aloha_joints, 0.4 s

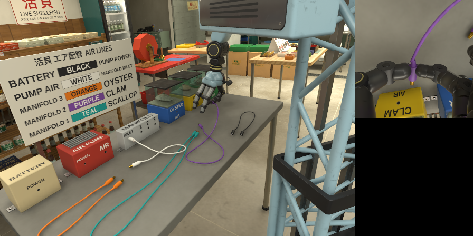R joints 15 71 13 100 -45 8 -78, 689 -20 75, 8 10 -99, -36 93 6, 5, tips 0 -16 156, 30 96 176, 0 12 159, -30 93 177. Torso joints 841. Base. Camera -368 440 517, 89 -22 -41, -28 -96 -8
[0.262, 1.233, 0.224, 1.751, -0.789, 0.142, -1.355, 0.03, 0.000, -0.016, 0.156, 0.030, 0.096, 0.176, 0.000, 0.012, 0.159, -0.030, 0.093, 0.177, 0.841, 0.000, 0.000, 0.000]

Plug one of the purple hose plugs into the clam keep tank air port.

[0.241, 1.328, 0.249, 1.512, -0.867, 0.280, -1.543, 0.00, 0.000, 0.004, 0.144, 0.030, 0.095, 0.176, 0.000, -0.018, 0.138, -0.030, 0.094, 0.177, 0.842, 0.000, 0.000, 0.000]
